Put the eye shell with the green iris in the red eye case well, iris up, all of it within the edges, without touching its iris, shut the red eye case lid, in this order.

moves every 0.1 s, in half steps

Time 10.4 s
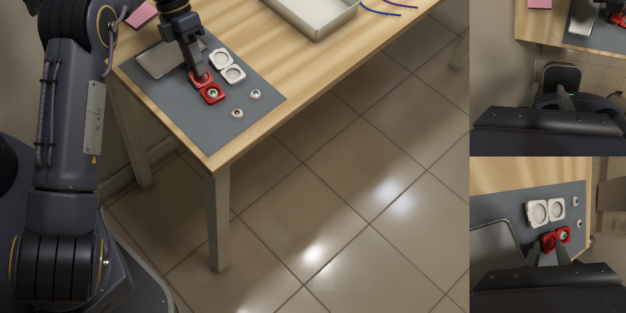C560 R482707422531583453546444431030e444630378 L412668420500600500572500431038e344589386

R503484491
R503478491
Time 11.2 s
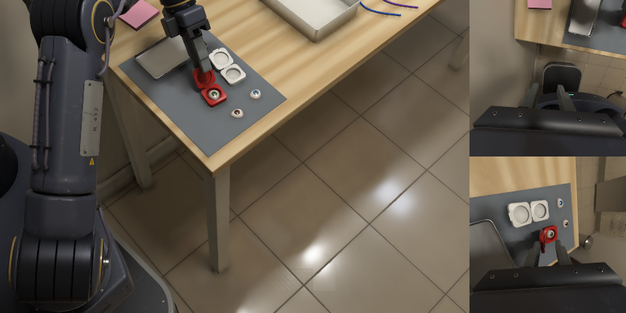C560 R485698416531583453546444431030e444622374 L412668420500600500572500431038e344589386

R519490468
R521494467
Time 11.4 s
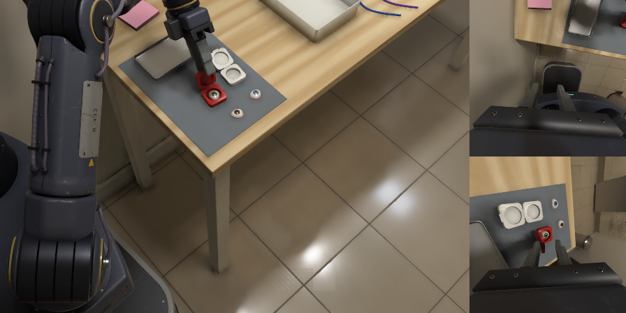C560 R487697413531583453546444431030e445620372 L412668420500600500572500431038e344589386

R522502466
R521510467
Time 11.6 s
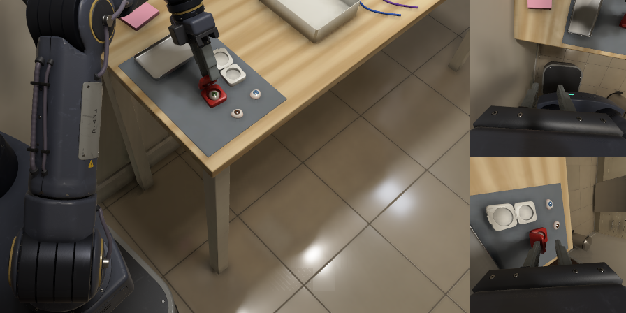C560 R490698410531583453546444431030e446617370 L412668420500600500572500431038e344589386

R518516470
R512520476
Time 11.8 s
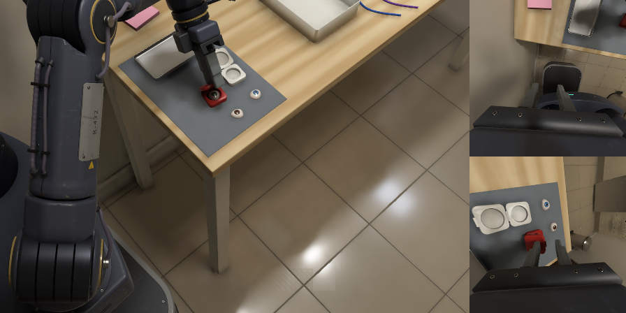C560 R492699407531583453546444431030e447616369 L412668420500600500572501431038e344589386

R508522483
R504520490
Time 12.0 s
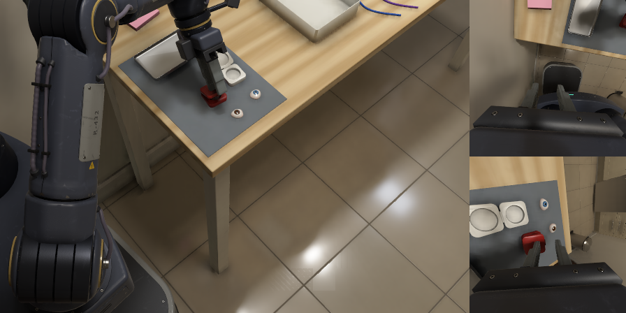C560 R493702405531583453546444431030e447616369 L412668420500600500572501431038e344589386

R501514496
R499508499
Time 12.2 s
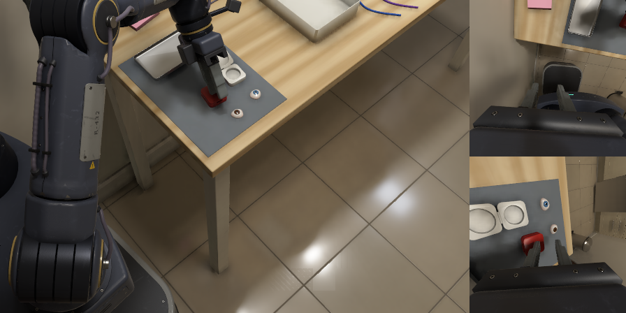C560 R493704404531583453546444431030e447617369 L412668420500600500572501431038e344589386

hold
hold
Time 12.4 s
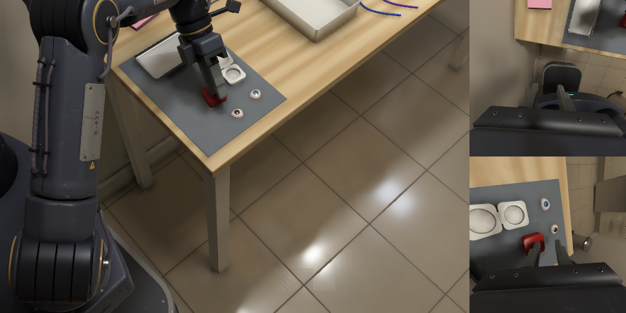C560 R493704404531583453545444431029e447617369 L412668420500600500572501431038e344589386

R494472506
R489438514501500501521
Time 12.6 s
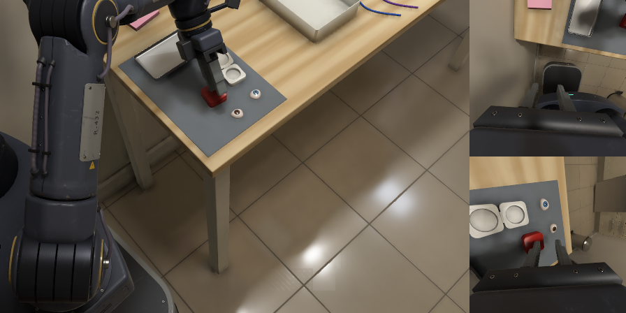C560 R492700406531583454546444431030e447616369 L412668420500600500572501431038e344589386

R485412522
R483408523
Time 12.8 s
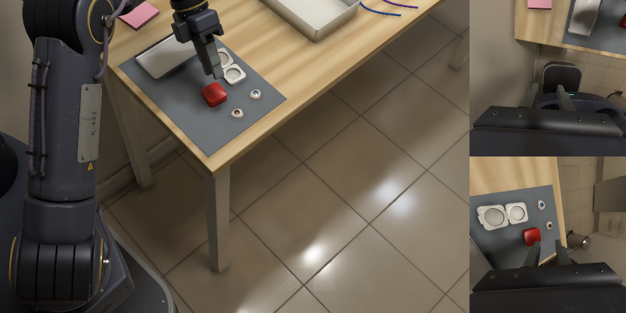C560 R491690408530583454546445430030e447614367 L412668420500600500572501431038e344589386

R489442514
R496480504
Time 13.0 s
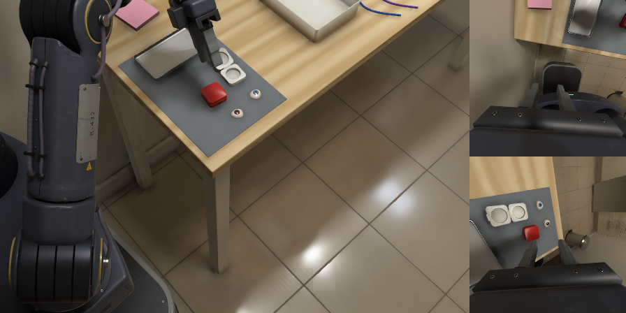C560 R490685410530584454546445430042e446613366 L412668420500600500572501431038e344589386

hold
hold
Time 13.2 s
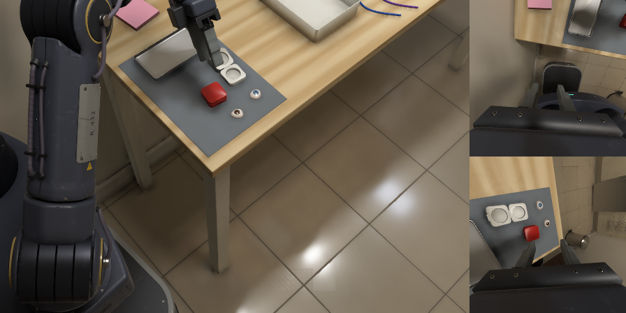C560 R490685410530583454546445430050e446613366 L412668420500600500572501431038e344589386

hold
hold
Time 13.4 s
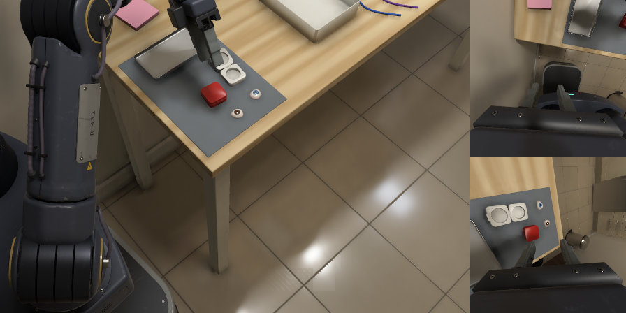C560 R490685410530583454546445430050e446614366 L412668420500600500572501431038e344589386

hold
hold
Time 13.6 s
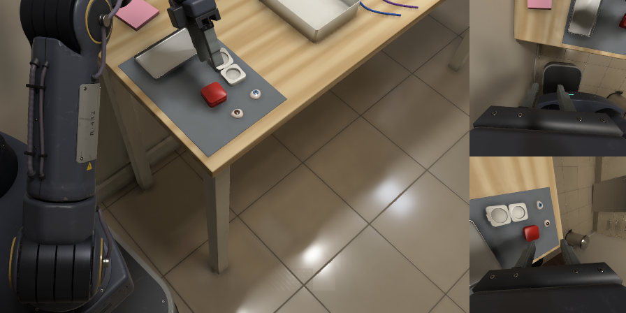C560 R490685410530583454546445430050e446614366 L412668420500600500572501431038e344589386

hold
hold
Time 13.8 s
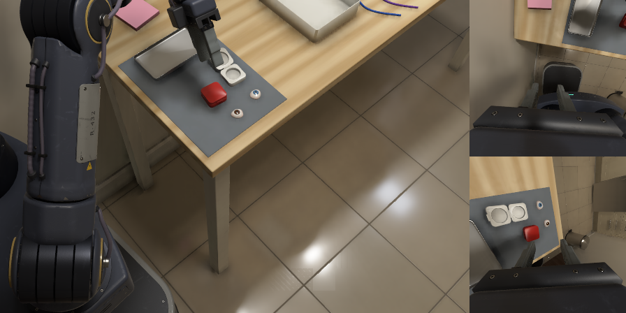C560 R490685410530583454546445430050e446614366 L412668420500600500572501431038e344589386

done
